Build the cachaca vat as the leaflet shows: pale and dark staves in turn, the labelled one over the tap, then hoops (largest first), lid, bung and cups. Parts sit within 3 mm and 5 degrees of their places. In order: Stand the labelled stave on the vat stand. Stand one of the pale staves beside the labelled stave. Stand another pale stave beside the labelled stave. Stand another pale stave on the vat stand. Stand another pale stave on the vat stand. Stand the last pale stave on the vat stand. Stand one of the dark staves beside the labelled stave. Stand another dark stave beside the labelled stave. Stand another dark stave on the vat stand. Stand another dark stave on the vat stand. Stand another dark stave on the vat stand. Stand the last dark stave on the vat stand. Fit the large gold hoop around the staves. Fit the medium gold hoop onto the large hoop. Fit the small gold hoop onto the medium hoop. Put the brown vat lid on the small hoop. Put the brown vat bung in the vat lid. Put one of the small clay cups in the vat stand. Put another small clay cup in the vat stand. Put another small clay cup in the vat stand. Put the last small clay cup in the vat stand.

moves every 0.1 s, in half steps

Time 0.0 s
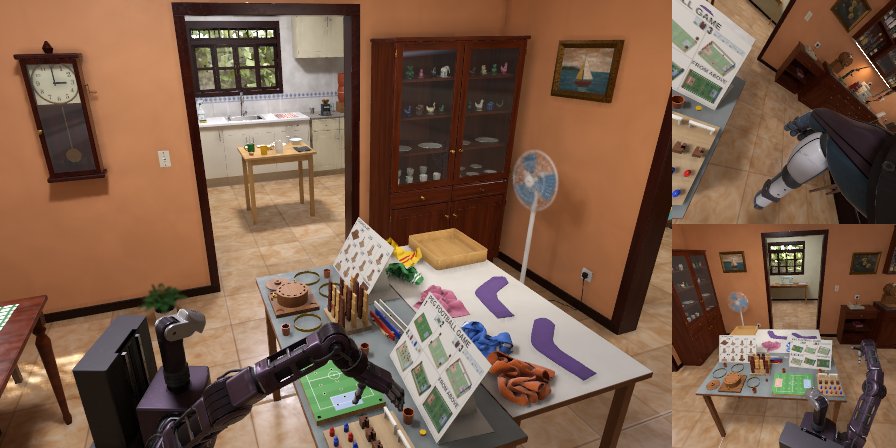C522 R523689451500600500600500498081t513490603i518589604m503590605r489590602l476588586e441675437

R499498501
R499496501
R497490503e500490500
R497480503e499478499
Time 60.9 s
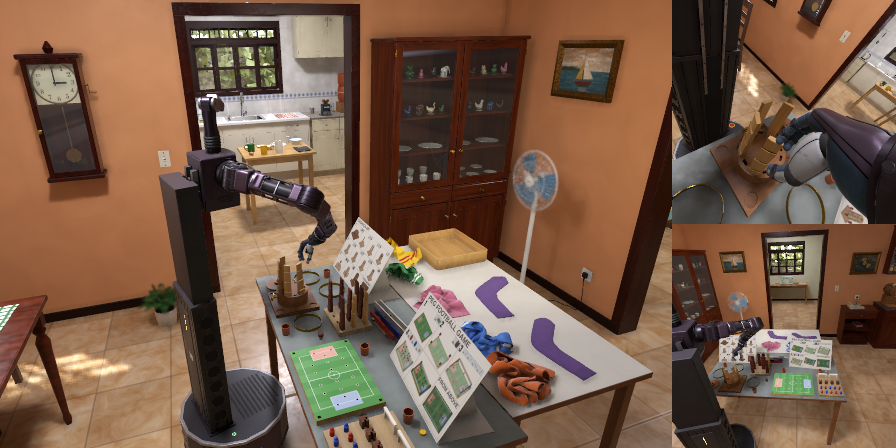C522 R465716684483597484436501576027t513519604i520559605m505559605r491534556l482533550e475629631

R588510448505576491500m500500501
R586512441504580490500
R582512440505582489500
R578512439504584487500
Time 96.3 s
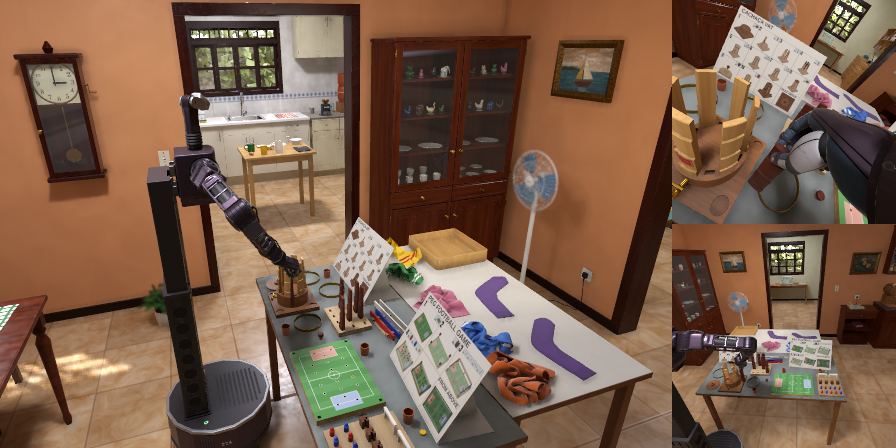C522 R446725668492597525595500531004t515534604i519551604m504549602r491534556l482533550e416634606

R390480531501524501500
R411480550501524501500
R437482572500524500500
R460484586499524501500
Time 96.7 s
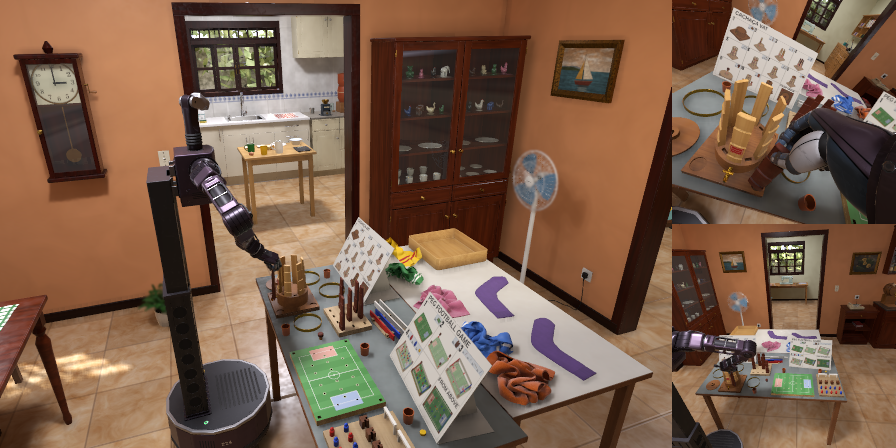C522 R428721677497596527599500514004t515534604i519551604m504549602r491534556l482533550e415640608

R479488577499518501500e538558559
R491492558499512501500
R497496547500510500500
R497496547500510500500e499544533
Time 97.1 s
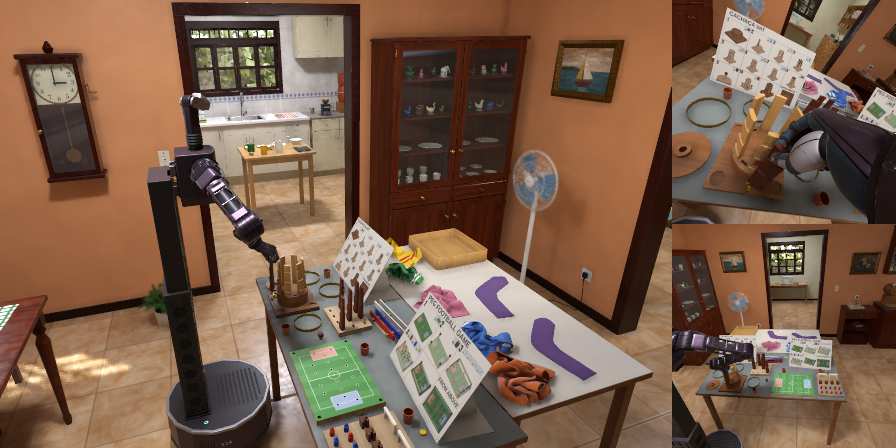C522 R425719690499596526600501503004t515534604i519551604m504549602r491534556l482533550e421650619

R500494550500508500500e458566515
R504496551500506500500e417586503
R511500544e400588507
R520506525500504497500e432556507
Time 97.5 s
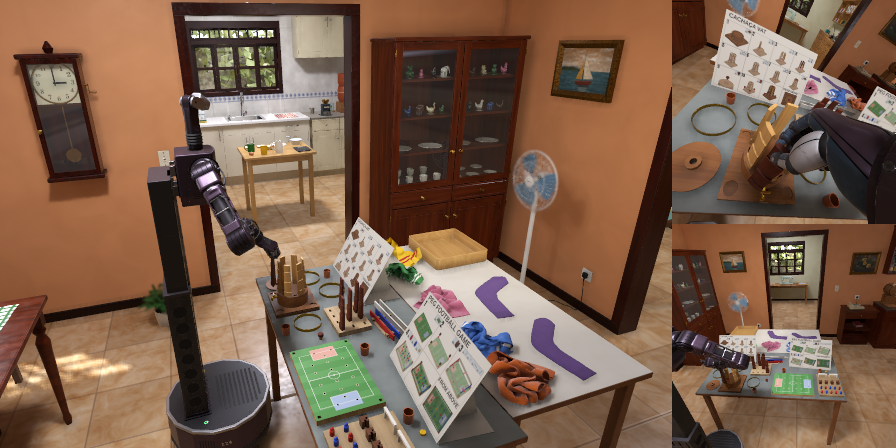C522 R426718700499596526600501499004t515534604i519551604m504549602r491534556l482533550e409666622

R524508509
R518506504
R509502503500500500500
hold
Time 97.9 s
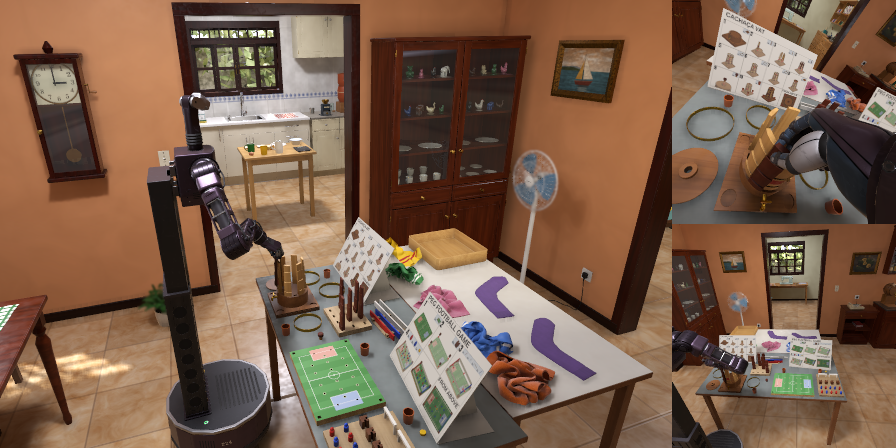C522 R429720701500596526600500497004t515534604i519551604m504549602r491534556l482533550e406669622

R499500501
hold
R501500501
R506500503
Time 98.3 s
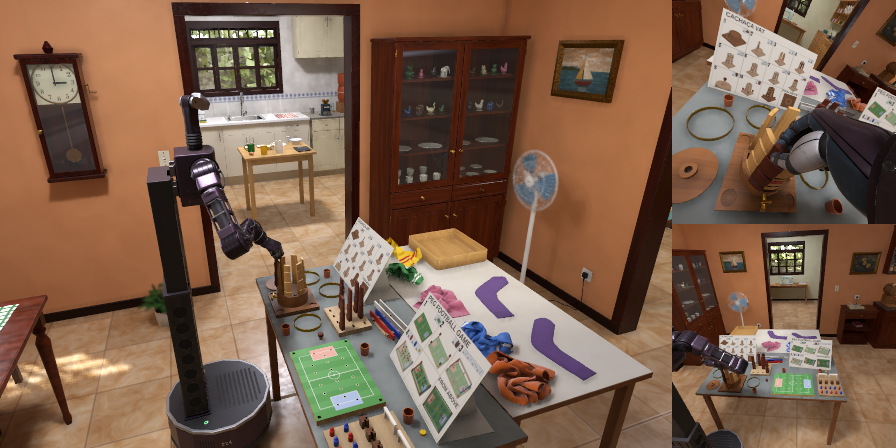C522 R429720701500596526600500497004t515534604i519551604m504549602r491534556l482533550e406668622

R509500503
R507500501
R507500501
hold
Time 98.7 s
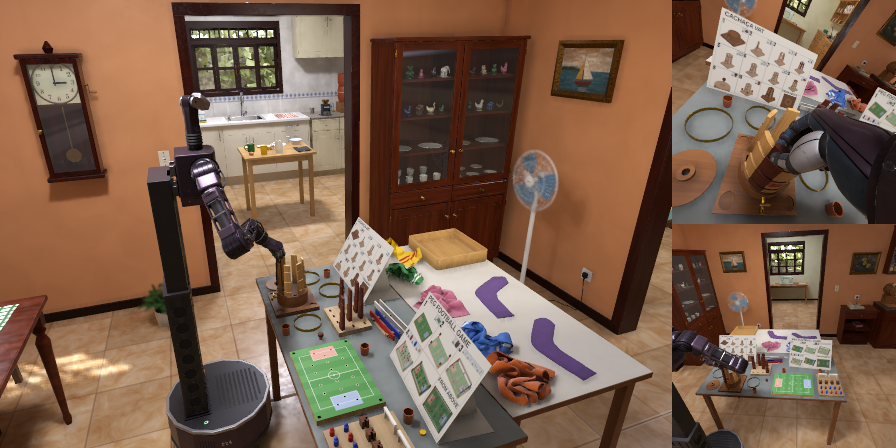C522 R431720701500596526600500497004t515534604i519551604m504549602r491534556l482533550e406668622

R504500501
R504500501
R504502501
R501506501
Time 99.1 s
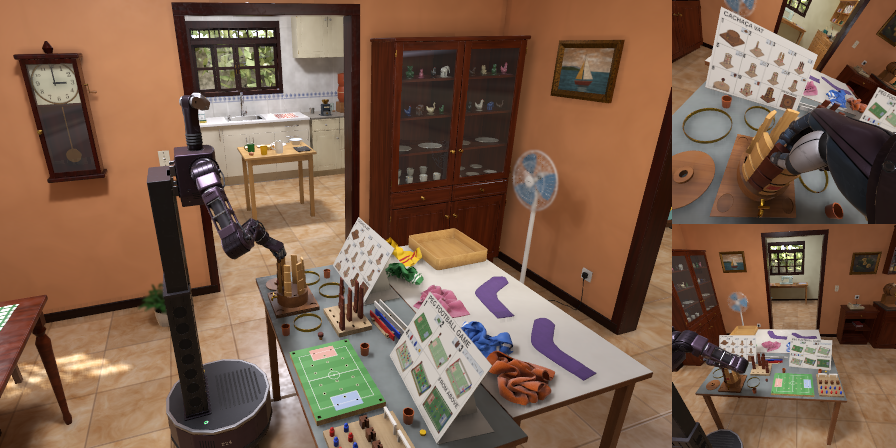C522 R432720701500596526600500497004t515534604i519551604m504549602r491534556l482533550e407668622

R499508501
R499508501
R499508501
R499508501
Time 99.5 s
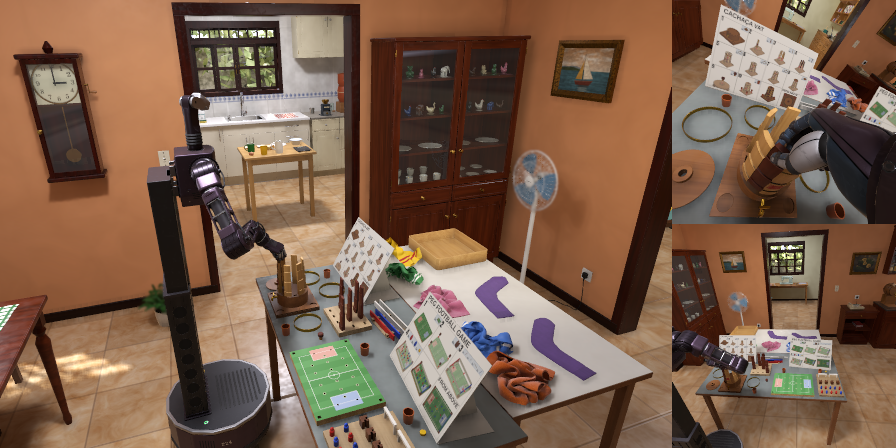C522 R432722701500596526600500497004t515534604i519551604m504549602r491534556l482533550e406668623

R500508503
R500508503
R500510503
R499512501
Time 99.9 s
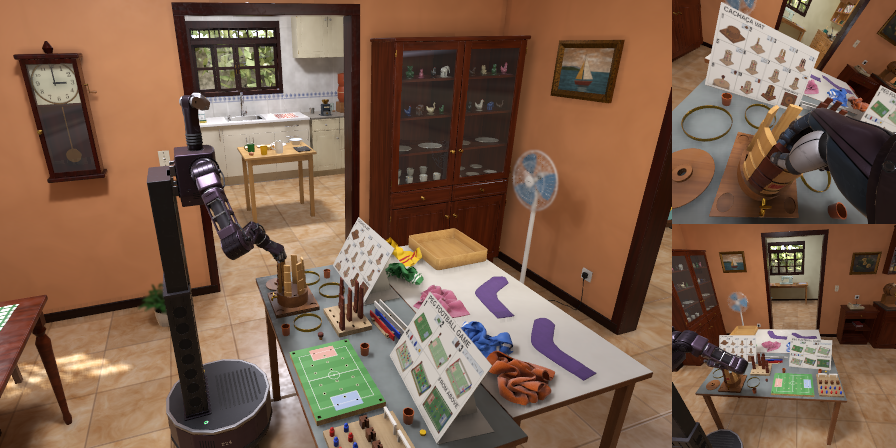C522 R432724701500596526600500498004t515534604i519551604m504549602r491534556l482533550e406669623

R499508501
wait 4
R500500503
hold
hold
R500500503
Rt500507498i500497499m500497499
Rt500499500i500501500m500501500
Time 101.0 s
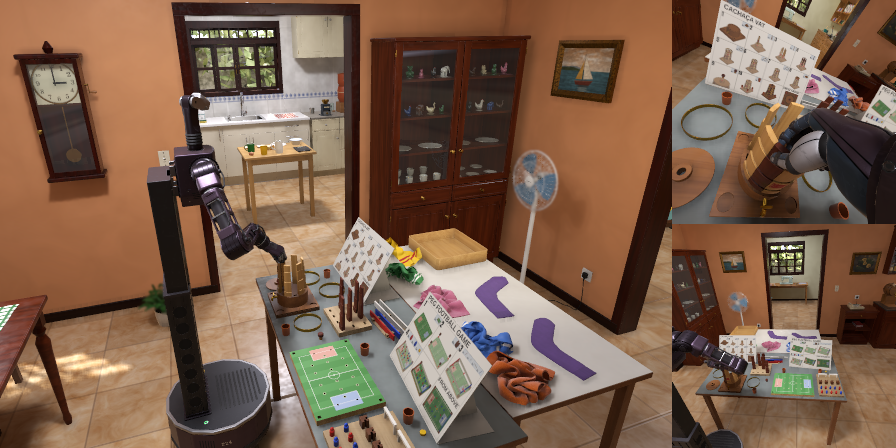C522 R432725701500596526600500497004t515534605i519552604m504549603r491534556l482533550e406669623

Rt500498500i500502500m500502500
R499496501t500496500i500504500m500504500
R499478501t499487500i500510501m500510501
R501460501500498500500t498487500i501509501m501509502
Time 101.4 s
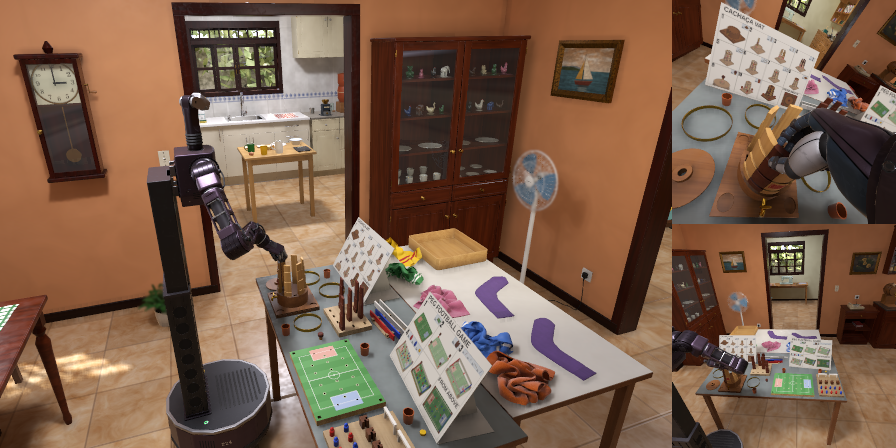C522 R432722701500596526600500498020t514525605i519559605m504556603r491534556l482533550e406669623

R507456498497496500500t498491500i501503501m501504502
R518462492494492500500i501498500m501501501
R545476482493486499500m501500501
R574488469490480499500i500499500
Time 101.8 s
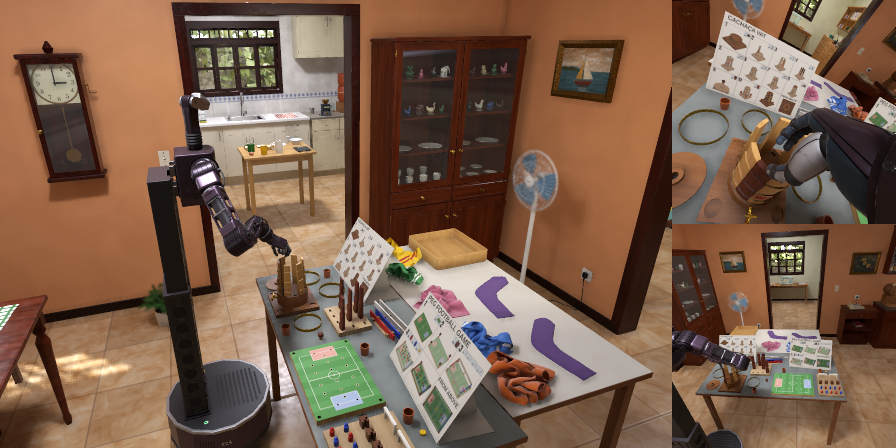C522 R438716698499597523600500505028t513519605i520559605m505559605r491534556l482533550e409664620

R599496454487474499500e540430469
R615500446484470499500
R622502445483470498500
R622502448484472496500
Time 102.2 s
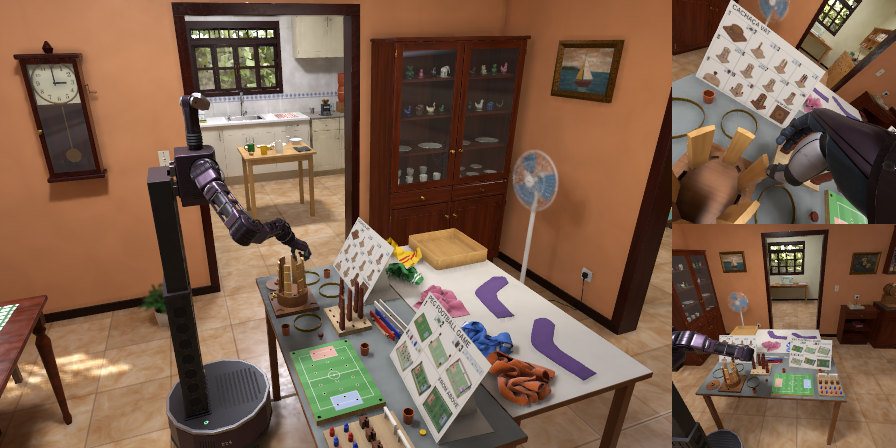C522 R461716687496599511597501525028t513519605i520559605m505559605r491534556l482533550e417651616

R623504452486474495500
R626504457489476495500
R627504472491480495500
R624508483491484495500
